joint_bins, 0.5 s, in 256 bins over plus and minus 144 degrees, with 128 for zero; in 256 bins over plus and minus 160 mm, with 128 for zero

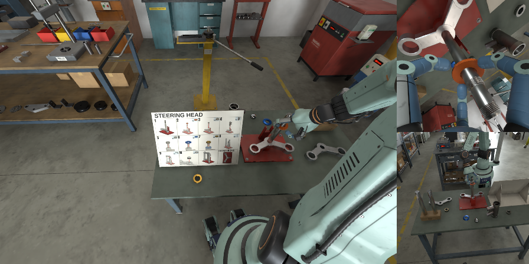R joints 51 12 122 52 40 -103, 344 -282 221, 44 9 -89, 87 18 45, 49, tips 0 -29 135, 30 16 136, -31 16 135. Torso joints 255. Base. Camera 45 193 734, 57 -14 -81, -24 -97 0

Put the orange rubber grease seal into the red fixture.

129 136 132 147 126 106 84 128 126 127 133 131 128 123 131 129 128 128 128 128
